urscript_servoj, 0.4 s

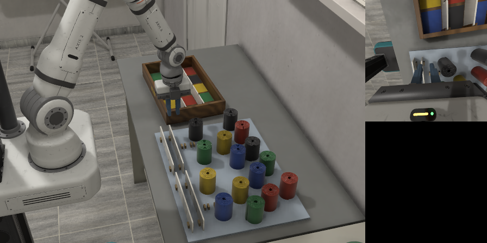R joints -24 28 125 1 26 113, 445 172 891, 1 1 -100, 100 0 1, 18. Torso joints 521. Base. Camera 178 -1071 1804, 19 78 -60, 97 -24 -1
servoj([-0.4169, 0.4844, 2.1903, 0.0136, 0.4584, 1.9729])
rq_move(213)
set_torso([0.521])
set_base([0.000, 0.000, 0.0000])

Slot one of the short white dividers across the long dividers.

servoj([-0.2344, 0.4569, 2.3091, -0.0035, 0.3699, 1.8157])
